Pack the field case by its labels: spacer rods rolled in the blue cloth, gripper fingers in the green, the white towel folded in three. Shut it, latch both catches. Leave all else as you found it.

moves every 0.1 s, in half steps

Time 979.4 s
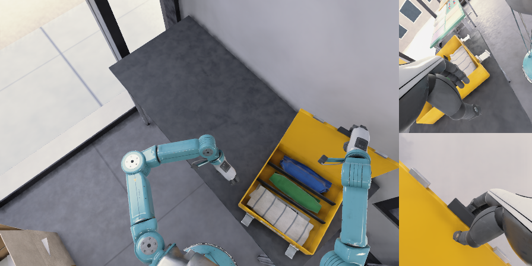C567 R615721337521591535547460578026t515528624i523570625m504567625e588719236 L513793323500600501420500560050t515486624i521421625m504421625e426750326

Ri500499501
B498500500
Ri499497500 B496500500
B494500500
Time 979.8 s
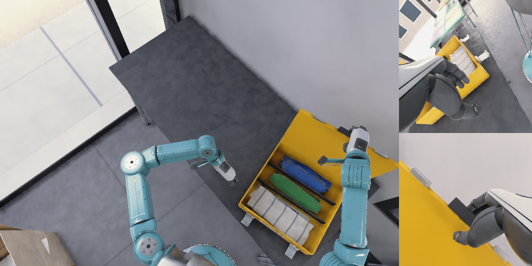C567 R614721336521592535547460578025t515528624i522568625m504567625e587719236 L512793323500600501420500560050t515486624i521421625m504421625e426750325

Ri499499500 B493500500
B492501500
Ri499498500 B492501500
Ri499497500 B491500500
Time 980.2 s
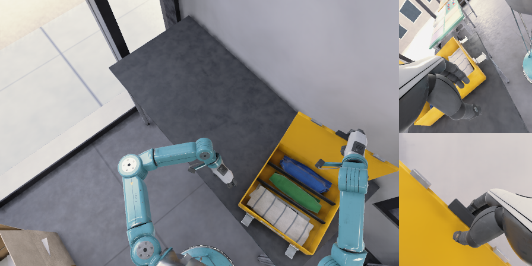C567 R612721334521591535547460578025t515528624i521568625m504567625e585719233 L510793320500600501420500560050t515486624i521421625m504421625e424750323

B490500500
Ri500498500 B490500500
Ri501500500 B490500500
Ri502501499 B491500500
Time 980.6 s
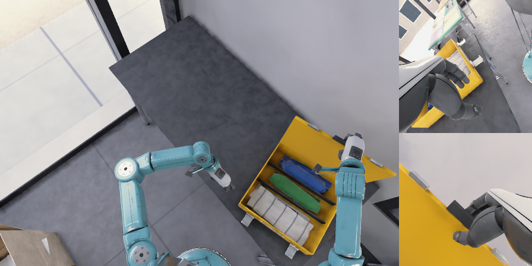C567 R609721330521591535547460578024t515528624i521566626m504567625e582719230 L507793316500600501420500560050t515486624i521421625m504421625e421750319

Ri502503499 B491500500
B492500500
Ri500501500 B493500500
Ri499499501 B495500500
